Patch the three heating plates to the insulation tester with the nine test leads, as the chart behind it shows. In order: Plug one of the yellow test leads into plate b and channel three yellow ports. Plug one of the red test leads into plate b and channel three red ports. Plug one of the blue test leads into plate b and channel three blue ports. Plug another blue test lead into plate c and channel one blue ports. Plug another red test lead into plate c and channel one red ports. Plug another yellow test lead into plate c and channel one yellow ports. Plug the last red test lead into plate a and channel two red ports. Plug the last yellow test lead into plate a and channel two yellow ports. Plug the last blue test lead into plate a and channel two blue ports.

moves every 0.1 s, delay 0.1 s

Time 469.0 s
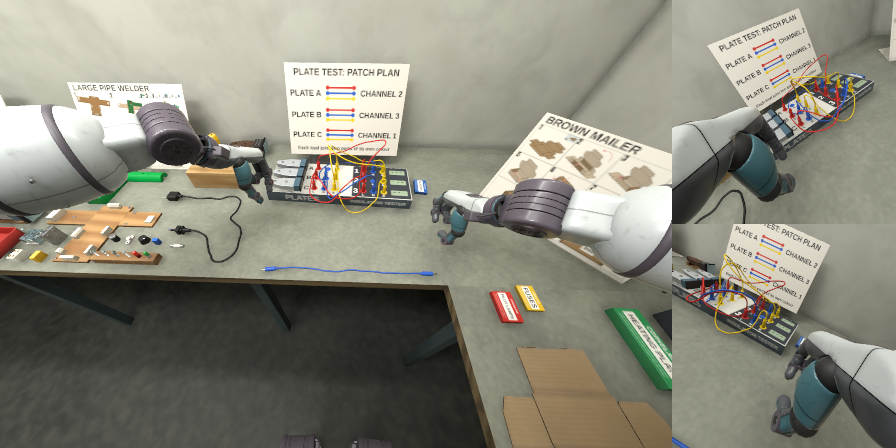C552 R572624340486599505502495600014t524534633i526581635m509554593e666544238 L451609360517598491465498406014t521466653i523418655m508445593e339543272

R494514467501503489500t500501500 L487521451502500508500
R495512465500502491500t500502500 L487521451502499508500
R496509465500501493500t501501499i501497499m500500499 L488521451502499508500
R497506468500501494500i500499500m500500501 L489519454502500508500
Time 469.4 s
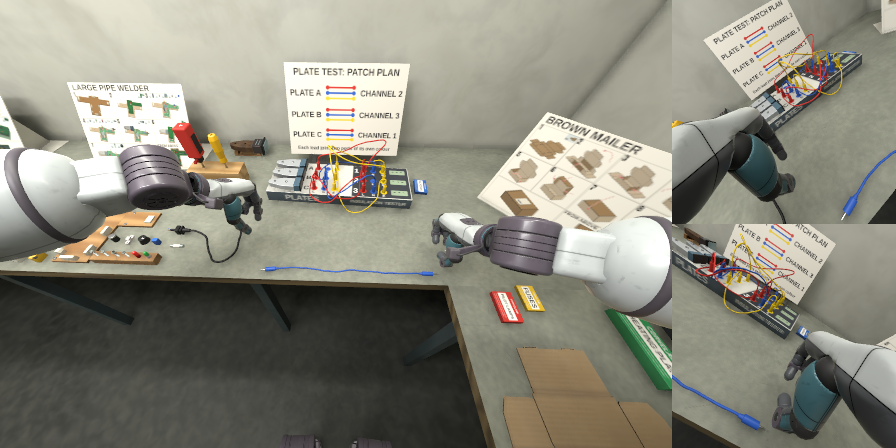C552 R570630325500600507505493600011t524535633i526579635m509554592e666547238 L444619338505600496467498406014t521466653i523418655m508445593e333545260

R497505472500501496500t500501500i500501500m500500501 L490517461502500507500
R498505478499501497500 L492514470501500506500
R499504486i500501500 L496508482
R500502495
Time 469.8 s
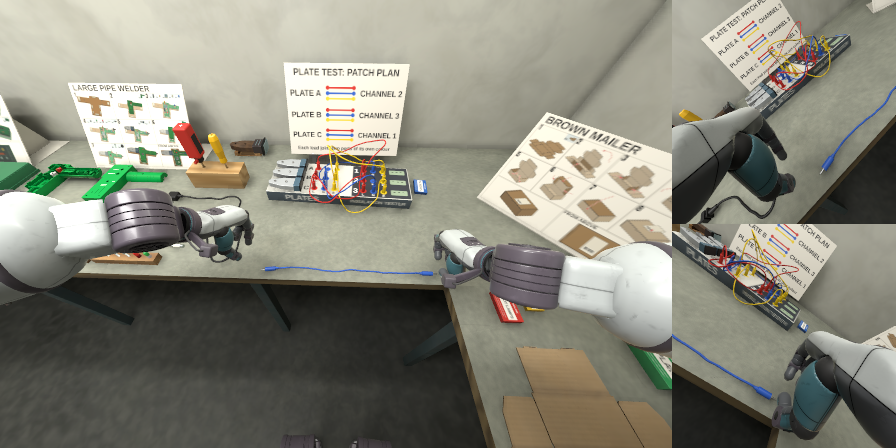C552 R569631317504600507506493600011t524536633i526581635m509554593e666548236 L440623328498600499467498406014t521466653i523418655m508445593e331546253

L500501500
hold
hold
hold
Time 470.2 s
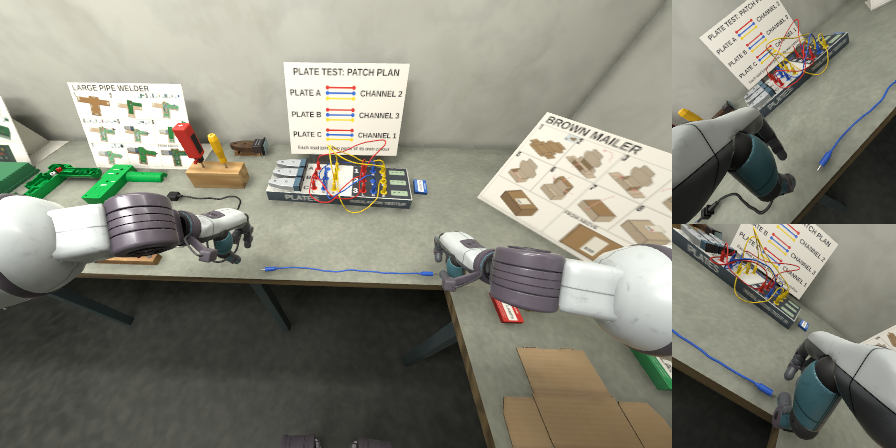C552 R569631317504600506506493600011t524536633i526581635m509554593e666548236 L440623328498600498467497406014t521466653i523418655m508445593e331546252

R495509511e496501516
R491519520
R490525516
R491526501
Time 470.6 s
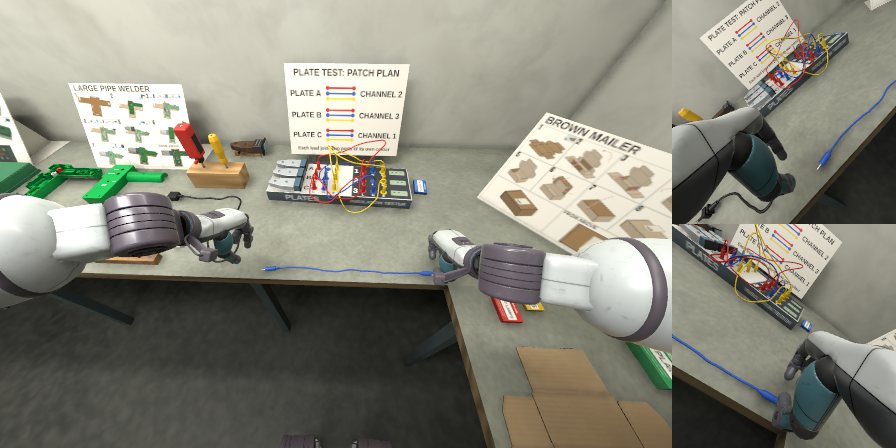C552 R566639322504600506506494600011t524536633i526581635m509554593e664550243 L440623328498600498467497406014t521466653i523418655m508445593e331546252

R494521490
R498515487
R500513491t502496503
Rt502493504
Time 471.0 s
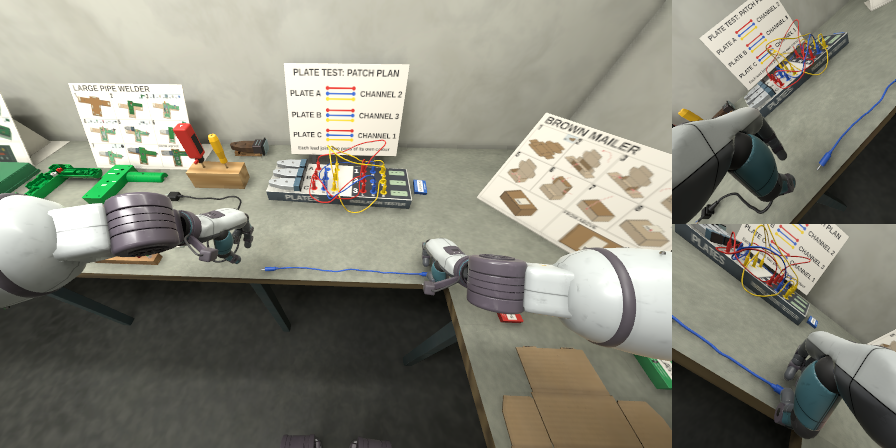C552 R565642319504600507506493600005t523542627i526581635m509554593e663554245 L440623328498600498467498406014t521466653i523418655m508445593e331546253

Rt502491506
R501508500t503490508
Rt503490509
R501507499500500500500t502495507i500497500
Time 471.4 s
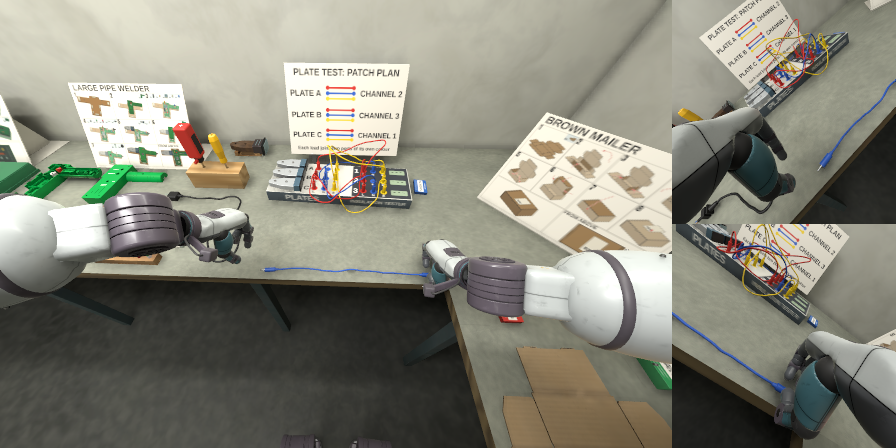C552 R565642319504600506506493600007t523540628i526581635m509554593e663553245 L440623328498600498467497406014t521466653i523418655m508445593e331546253

R501507500t501498506i500495500
R501502501t500504501
Rt500505501i501495501
Ri501495500
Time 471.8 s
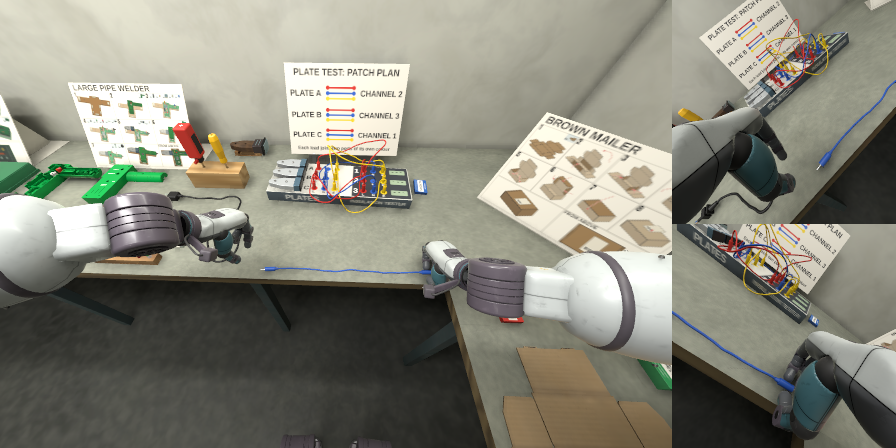C552 R565643319504600506506493600006t524539633i527576635m509554593e663554244 L440623328498600498467497406014t521466653i523418655m508445593e331546253

Ri501495500
Rt500503500i500495500 L500500500
Rt500503500i500496500
Rt500504500i500499500
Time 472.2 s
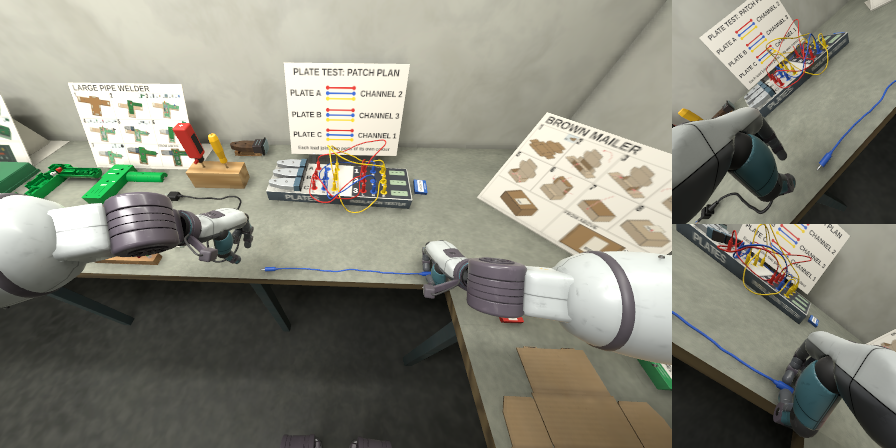C552 R565643319504600507506493600000t524542633i527570635m509554593e663554244 L440623328498600498467497406014t521466653i523418655m508445593e331546253

Rt500501499i500498499m500500499
Rt501506497i501494497m500500496
R501500501t501511495i502489494
R501490510t502512495i502489494m500500496 L500501501
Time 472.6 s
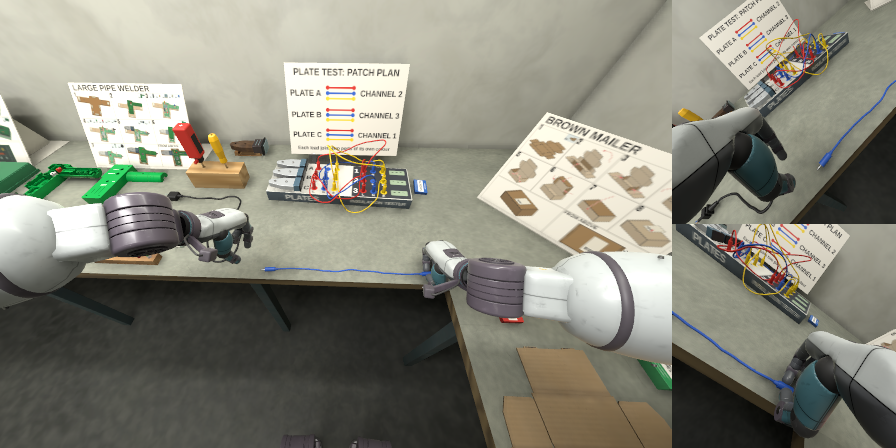C552 R565643319504600506506493600000t524543632i527569634m509554590e663554244 L440623328498600498467497406014t521466653i523418655m508445593e331546252

R500477520t502512495i502488494m500500496e497489509
R492465525t502512495m500500496e495486517 L500502501
R483460523500500499500m500500496e492488525
R473458520m500500496e487490534 L500502501
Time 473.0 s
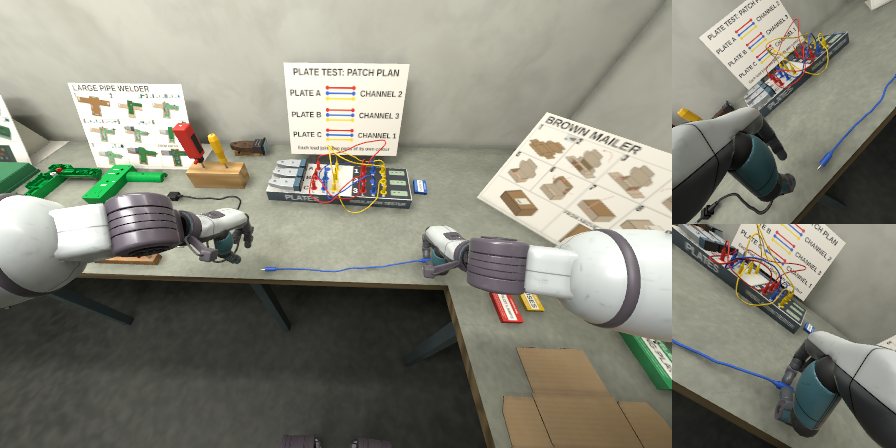C552 R562631327504600507506493600000t524544632i527568635m509554585e661550250 L440624328498600498467497406014t521466653i523418655m508445593e331546253

R467457518500501499500e482489542 L500501501
R463457515i503487493m500500496e479488545 L500502501
R461458512500501500500e475486546 L499502501
R461457509500501500500
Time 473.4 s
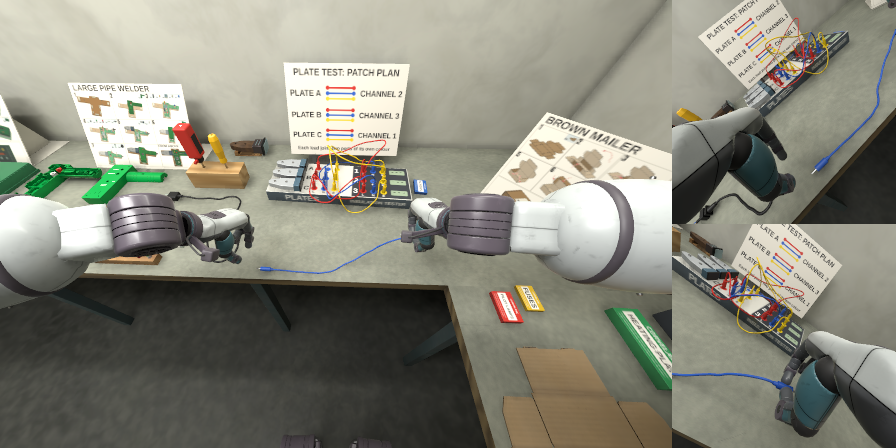C552 R549614334504600507507493600000t523544632i533567635m509554580e654545267 L440624329498600498467497406014t521466653i523418655m508445593e331546253

R461456507i497489493m500501498 L500501500
R461457503500501499500 L500502500
R461457501500502499500e466478543 L500502500
R460457499e464474541
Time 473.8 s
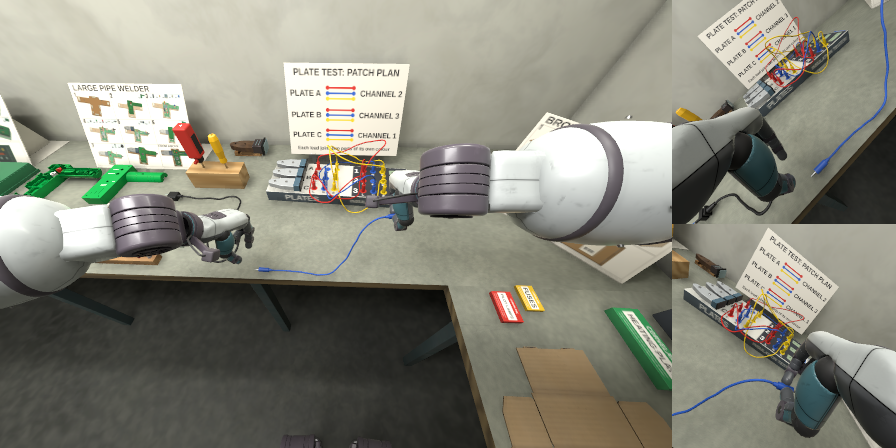C552 R533596336504600507509493599000t523544632i527568635m509555579e642538284 L440625329498600498467497406014t521466653i523418655m508445593e331546253

R460456497e462474538 L500502499
R460457494500501500500e462474535 Le501499501
R461458492e460473532 L500502499
R461457496500501500500e460471529 L500500500
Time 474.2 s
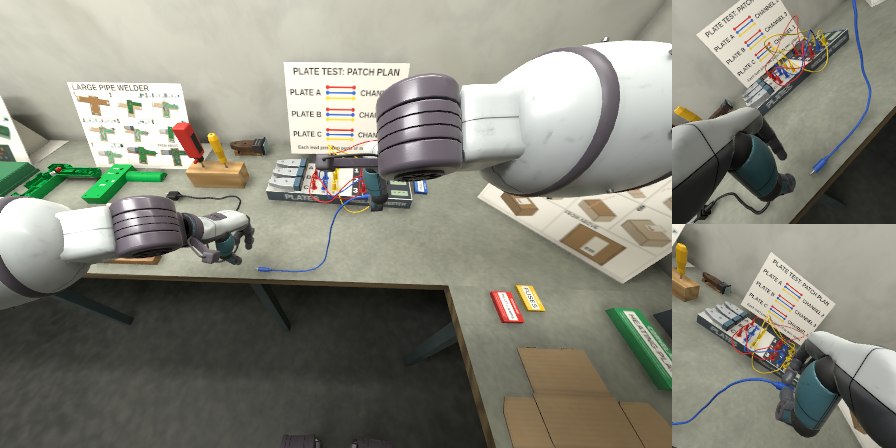C552 R517579334504600507511493599000t523544632i527568635m509555579e628527299 L440625329498600498467497406014t521466653i523418655m508445593e331546253

R462459501e458471526
R463462505500501499500e461459520 L500501499
R466469505e464457514
R469471505e467466511 L499499500
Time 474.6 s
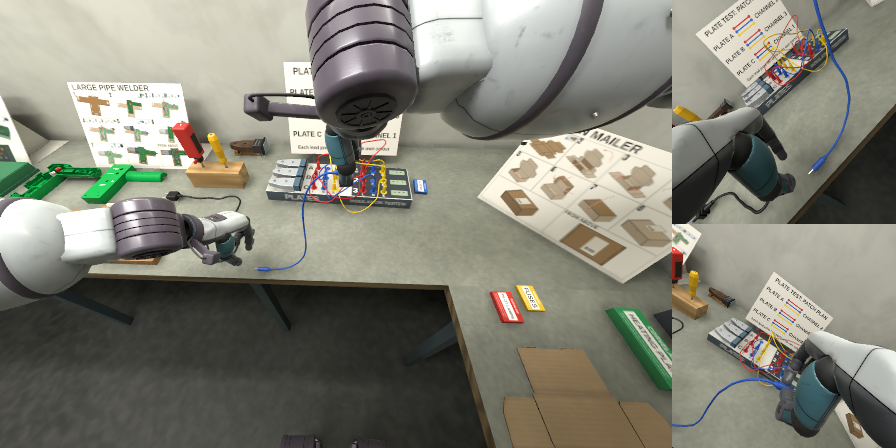C552 R502563335505600507512493599000t523544632i527568635m509555579e612512308 L440626328498600498467497406014t521466653i523418655m508445593e331546253

R473478503e472471507 L500502498
R478481503500500501500t504512495e479467501
R483483502e484472499
R488485501 L500501499
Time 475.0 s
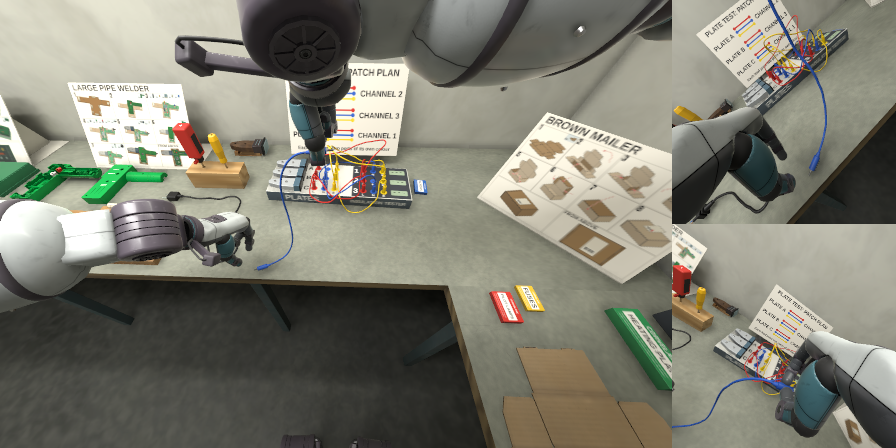C552 R493556336505600507512493599000t524544632i527568635m509555579e603500310 L440627328498600498467497406014t521466653i523418655m508445593e331546253

R491488501 L500501499
R496493501
L500500500
R500499500
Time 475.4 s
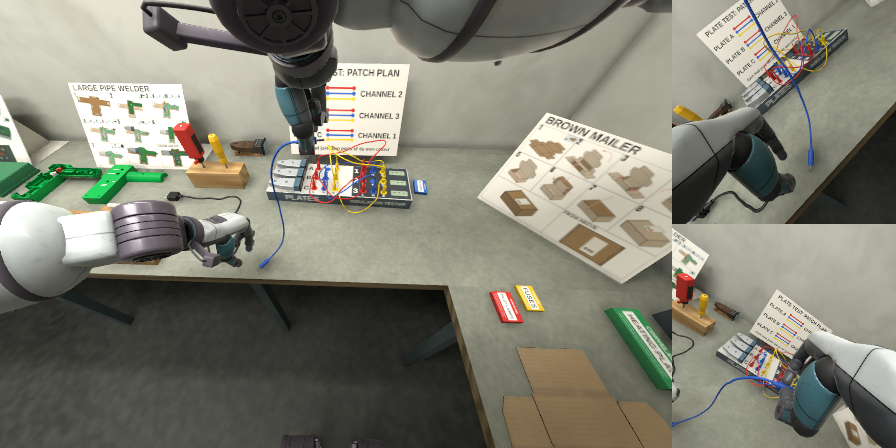C552 R490552337505600507512493599000t524544632i527568635m509555579e600499310 L440627328498600498467497406014t521466653i523418655m508445593e331546253

hold
hold
hold
hold
